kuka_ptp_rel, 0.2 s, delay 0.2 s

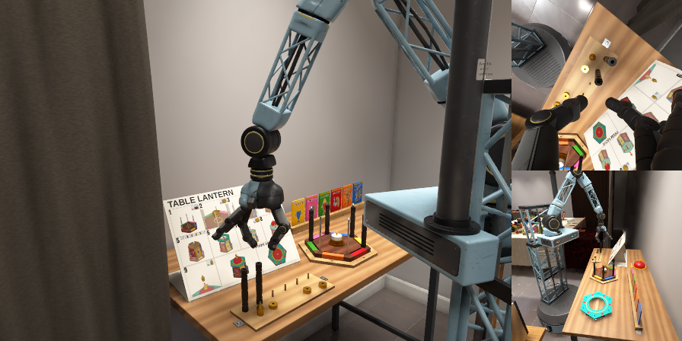R joints -69 30 -12 126 13 25 -7, 326 443 981, 1 0 -100, 58 81 1, 31, tips 0 -28 176, 30 125 157, 0 26 178, -30 123 159. Torso joints 602. Base. Camera -551 699 1377, 94 -26 -21, -27 -96 -2

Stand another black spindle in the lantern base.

PTP_REL {A1 -0.31, A2 0.27, A3 0.07, A4 -0.13, A5 0.02, A6 -0.12, A7 0.37}
GRIP(30.8)
